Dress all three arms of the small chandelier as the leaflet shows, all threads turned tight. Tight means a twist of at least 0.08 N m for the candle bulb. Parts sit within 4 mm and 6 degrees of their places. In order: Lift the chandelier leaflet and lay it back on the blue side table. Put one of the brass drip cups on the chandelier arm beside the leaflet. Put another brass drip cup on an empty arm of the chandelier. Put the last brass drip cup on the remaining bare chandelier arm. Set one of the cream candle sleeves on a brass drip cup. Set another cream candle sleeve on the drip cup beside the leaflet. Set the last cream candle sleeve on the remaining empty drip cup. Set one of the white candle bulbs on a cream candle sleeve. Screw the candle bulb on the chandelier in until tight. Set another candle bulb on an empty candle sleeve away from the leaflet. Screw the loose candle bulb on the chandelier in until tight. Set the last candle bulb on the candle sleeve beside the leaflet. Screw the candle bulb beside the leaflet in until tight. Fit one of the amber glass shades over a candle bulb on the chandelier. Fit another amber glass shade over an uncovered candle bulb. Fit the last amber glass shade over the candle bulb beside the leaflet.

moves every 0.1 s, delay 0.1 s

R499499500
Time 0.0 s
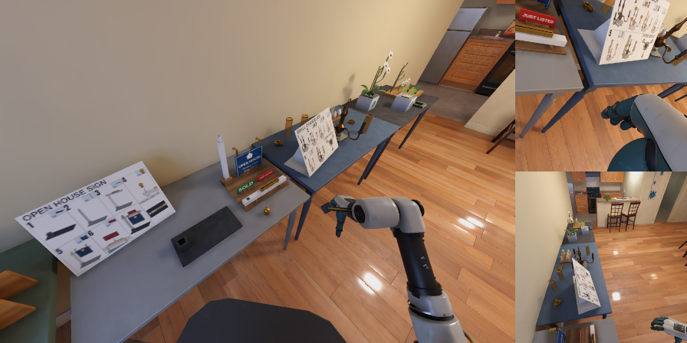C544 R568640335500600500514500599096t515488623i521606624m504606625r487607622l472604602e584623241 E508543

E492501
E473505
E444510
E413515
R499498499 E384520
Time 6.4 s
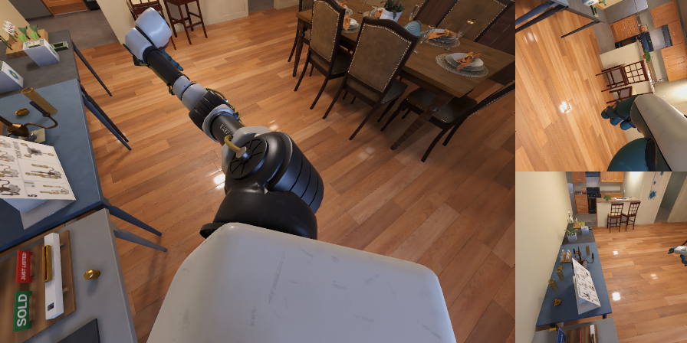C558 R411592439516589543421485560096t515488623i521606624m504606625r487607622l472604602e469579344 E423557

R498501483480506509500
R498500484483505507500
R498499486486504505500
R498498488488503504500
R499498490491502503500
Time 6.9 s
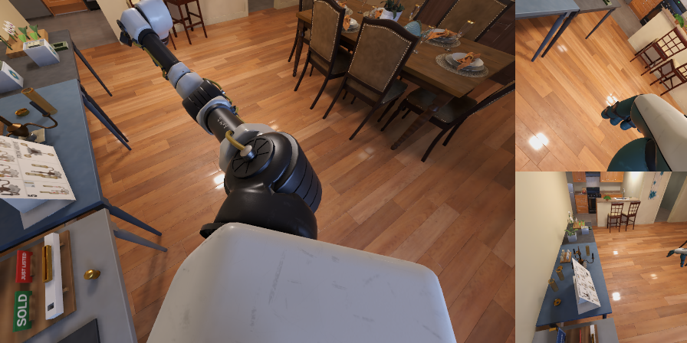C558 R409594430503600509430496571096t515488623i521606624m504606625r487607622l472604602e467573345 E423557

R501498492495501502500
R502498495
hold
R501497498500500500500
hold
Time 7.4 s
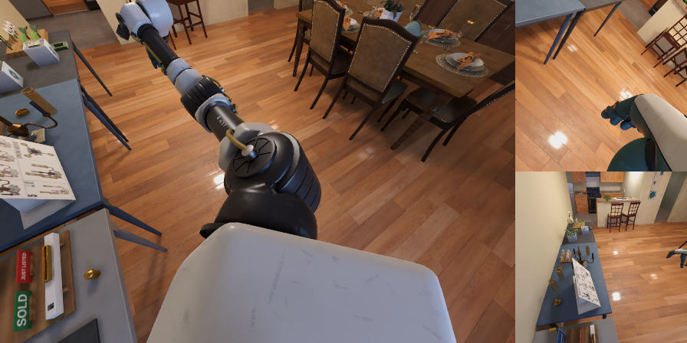C558 R408594427500600500432500573096t515488623i521606624m504606625r487607622l472604602e466572346 E423557

hold
hold
hold
R502497497
R503496496
hold
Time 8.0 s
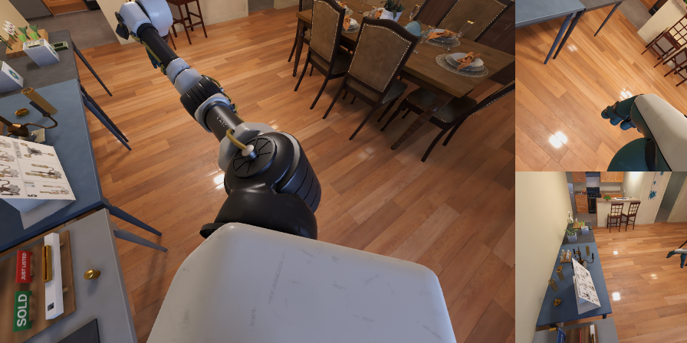C558 R408594426500600500432500573096t515488623i521606624m504606625r487607622l472604602e466572346 E423557

hold
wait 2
Ri501500500r500495501
Rm501500500r500472499l501485506
Ri502500500m502500500r501441477l505454502
Rr502443452l507438477
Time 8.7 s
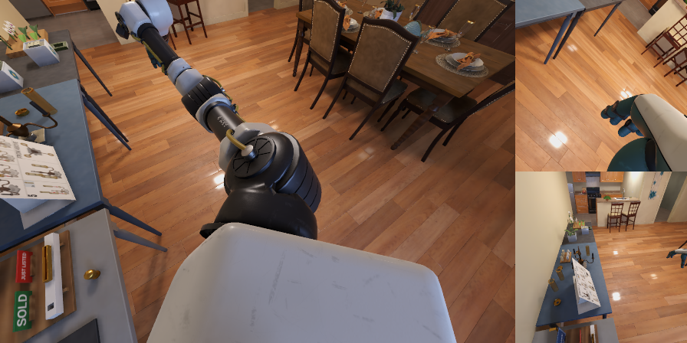C558 R408594426500600500432500573096t515488623i522605624m505606625r487585622l473593607e467572346 E423557

Rr504470449l505456453
Rl502485461
Rl501500480
hold
R501497498r500500499l501500498
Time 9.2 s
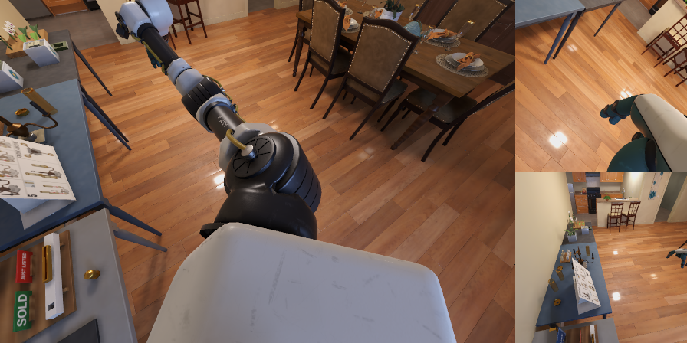C558 R408594426500600500432500573096t515488623i523606624m506606625r490540567l479539561e467572346 E423557

R501490498l500500499e500490500
R502481498e500481500
R502474498e499474500
R502474497e498473499
R501476497e498474499
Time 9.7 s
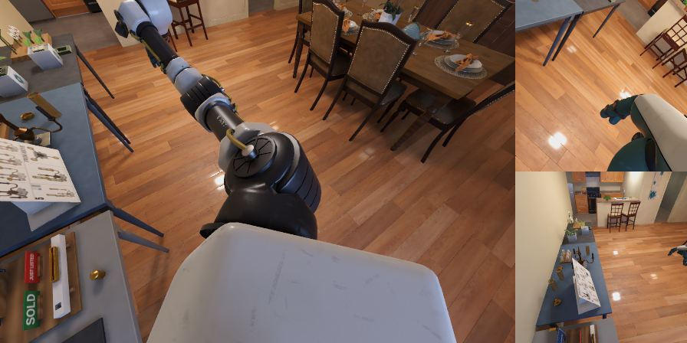C558 R407592426500600500432500573096t515488623i523606624m506606625r490540566l479539560e466571346 E423557

R501482498e500477500
R501490498e500485500
R501496498
hold
hold
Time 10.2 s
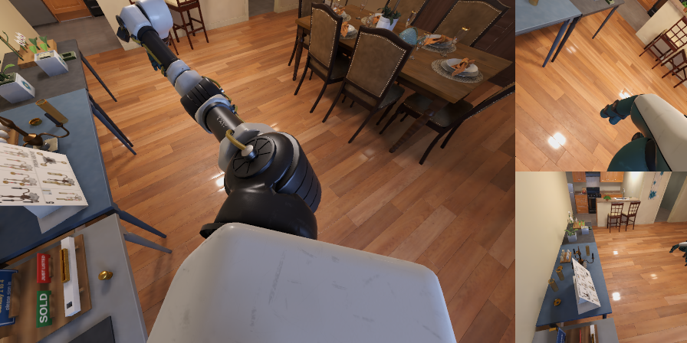C558 R407594426500600500432500573096t515488623i523606624m506606625r490540566l479539560e466572346 E423557

hold
hold
B500498502
B502494506
B504489512
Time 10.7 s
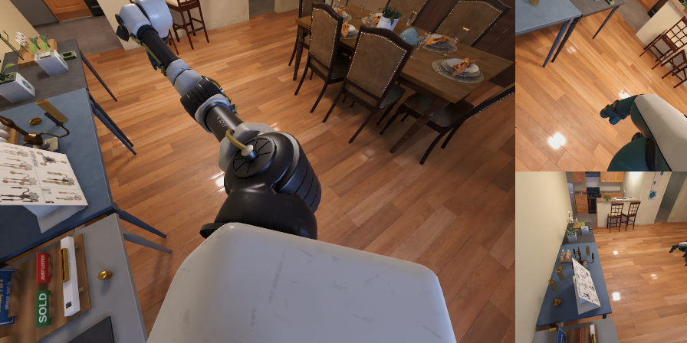C558 R407593427500600500432500573096t515488623i523606624m506606625r490540566l479539560e466572346 E423557

B505483518
B506477524
B509472529
B511468534
B512463539
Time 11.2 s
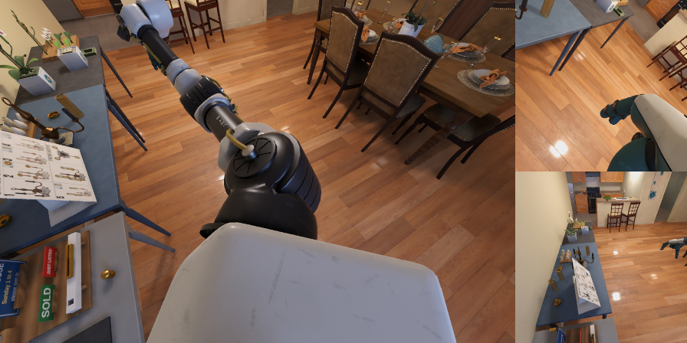C558 R407594427500600500432500573096t515488623i523606624m506606625r490540566l479539560e465571346 E423557

B513459544
B515455548
B516451552
B517448555
B518447557
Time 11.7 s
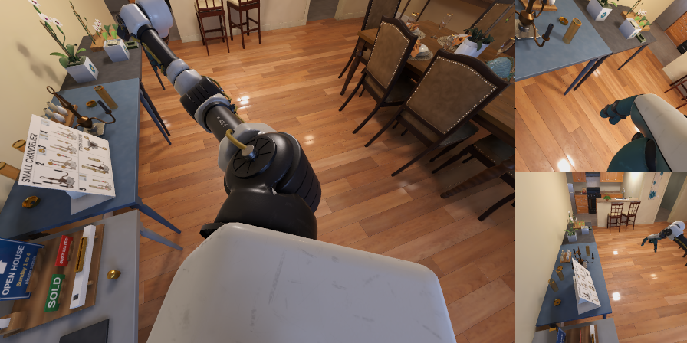C558 R407594427500600500432500573096t515488623i523606624m506606625r490540566l479539560e465571346 E423557

B520444560
B520443562
B521441564
B520441563
B520441563
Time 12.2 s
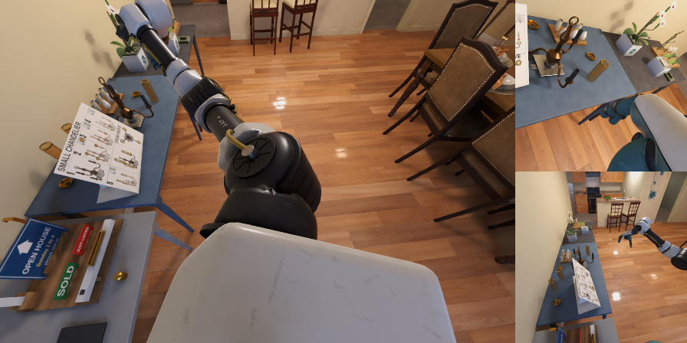C558 R407594426500600500432500573096t515488623i523606624m506606625r490540566l479539560e468572343 E423557

B520442562
B520443561
B519445559
B518447557
B517450554
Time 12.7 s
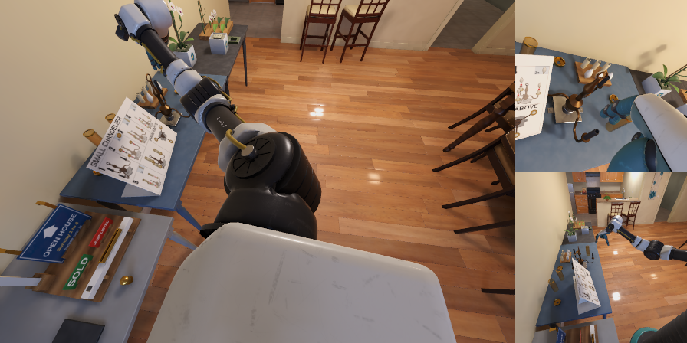C558 R407594426500600500432500573096t515488623i523606624m506606625r490540566l479539560e468572343 E423557

B515454549
B514457546
B513461542
B512465537
B510469532
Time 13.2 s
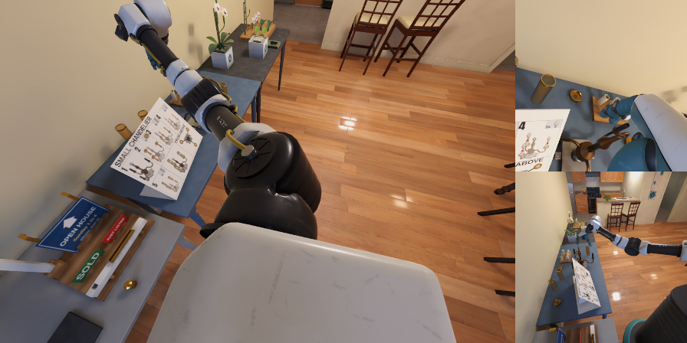C558 R407594426500600500432500573096t515488623i523606624m506606625r490540566l479539560e467572343 E423557

B507475526
B506480522
B504486515
B502492509
hold
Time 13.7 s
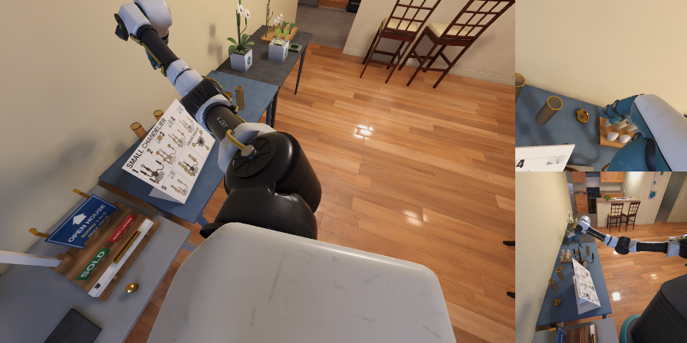C558 R407594426500600500432500573096t515488623i523606624m506606625r490540566l479539560e466572345 E423557

B499498502
B497496505
B495494508
B493492511
B491489514
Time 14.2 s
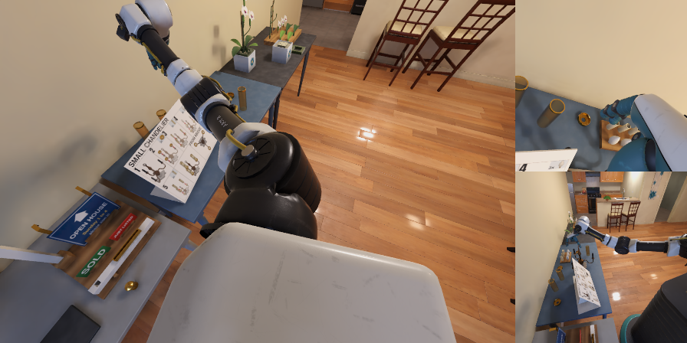C558 R407594427500600500432500573096t515488623i523606624m506606625r490540566l479539560e466572346 E423557

B489487518
B487485521
B485483523
B483480526
B482478529
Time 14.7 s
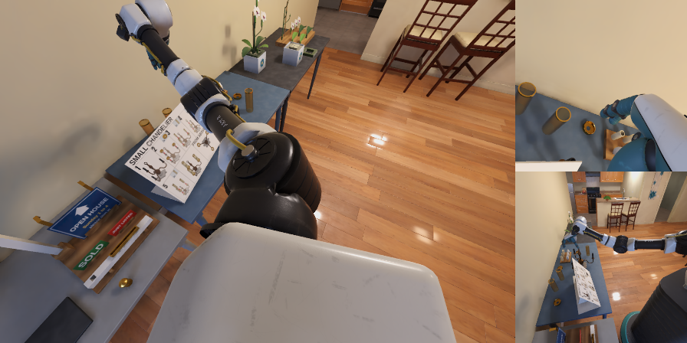C558 R407594427500600500432500573096t515488623i523606624m506606625r490540566l479539560e466572346 E423557

B481477531
B479475533
B478473536
B476471538
B476471539
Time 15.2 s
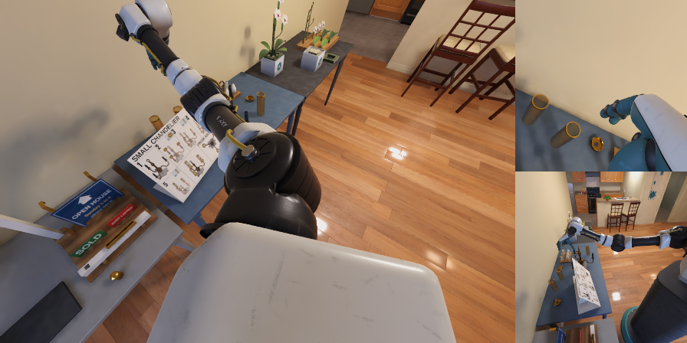C558 R407594427500600500432500573096t515488623i523606624m506606625r490540566l479539560e466572346 E423557

B475470541
B474468543
B473467543
B472466545
B472466546
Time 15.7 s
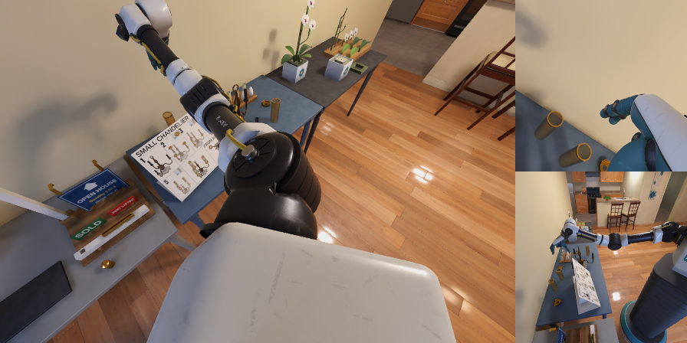C558 R407594427500600500432500573096t515488623i523606624m506606625r490540566l479539560e465571346 E423557

B471465547
B471465546
B472465546
B472465546
B472465546
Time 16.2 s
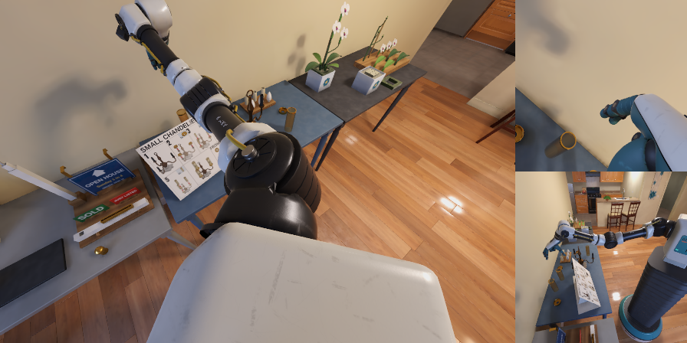C558 R407593426500600500432500573096t515488623i523606624m506606625r490540566l479539560e465572346 E423557

B472466545
B472467545
B473468543
B474468542
B475469541
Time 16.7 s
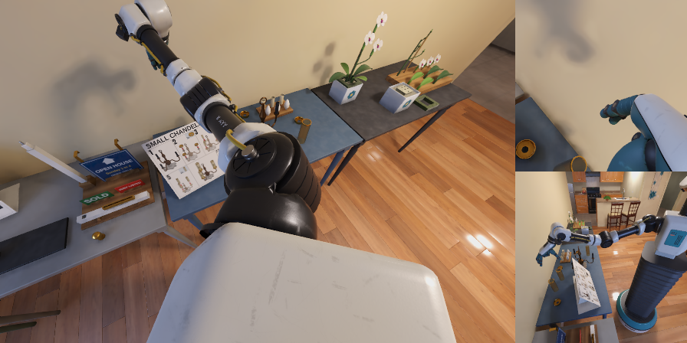C558 R407593426500600500432500573096t515488623i523606624m506606625r490540566l479539560e465572345 E423557

B476471539
B477472537
B479474535
B479475533
B481477531
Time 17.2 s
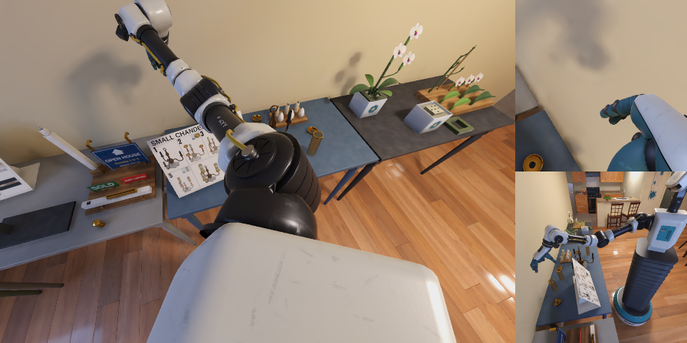C558 R407594426500600500432500573096t515488623i523606624m506606625r490540566l479539560e465572346 E423557

B482479528
B484482525
B486484522
B488485520
B489487518
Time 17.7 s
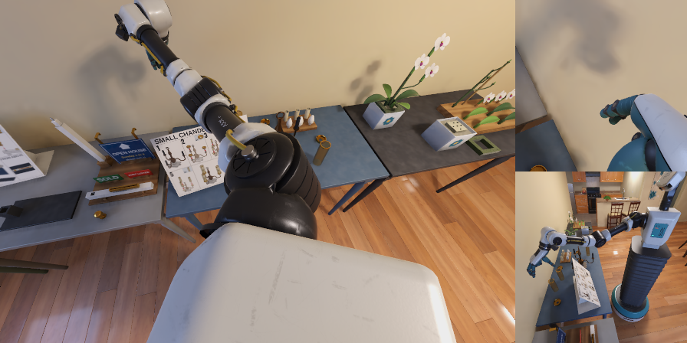C558 R407593426500600500432500573096t515488623i523606624m506606625r490540566l479539560e465572345 E423557

B491490514
B493492511
B495495507
B497497504
hold
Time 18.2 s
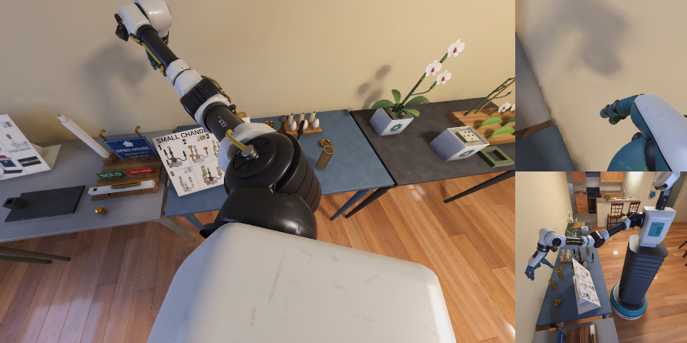C558 R407594426500600500432500573096t515488623i523606624m506606625r490540566l479539560e465572345 E423557

hold
hold
R506504494497503498500t500509501i500488501m500491500
R513511489494506495500t500512501i500485501m500488500
R521519483490509492500t500514501i500487500m500488500
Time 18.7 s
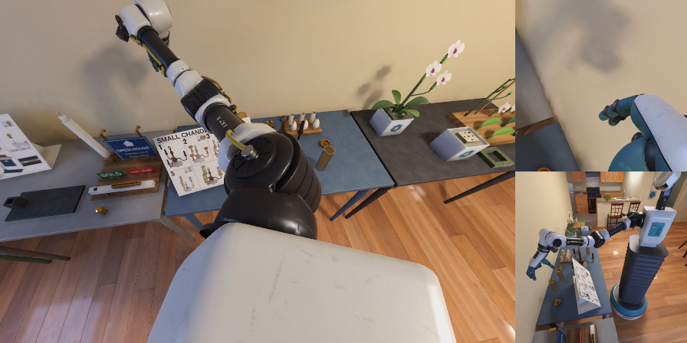C558 R409596424504600496435506576085t515496624i523594626m506598625r490540566l479539560e466573346 E423557

R527526479487512489500t500512500i501489500m500488500
R531531476484514488500t500512500i501488500m500488500
R532533474482514488500t500512500i500488500m500488500
R533533474481514489500t500511500i500488500m500488500
R533532475481515490500t500510500i500495500m500488500
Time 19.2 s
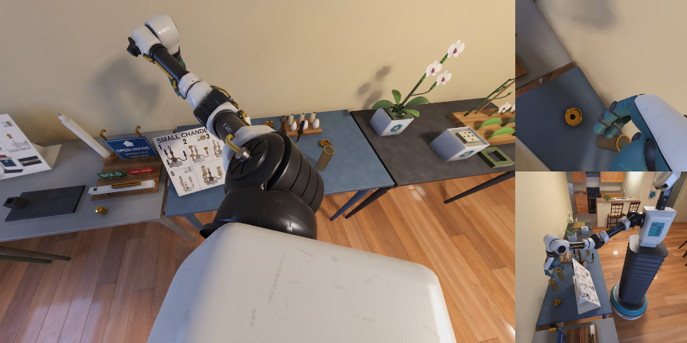C558 R423611413517593468456536582051t515513625i524577625m506581625r490540566l479539560e471579346 E423557

R533532475480515491500t500507500i500496500m500495500
R530529477482513493500t500503500m500496500
R525523481486510495500t500499500i500499500m500499500
R518515486490507497500t500505499i500496499m500495499r500500499l500500499
R509506492495504499500t500501500i500499500m501500500r499500500
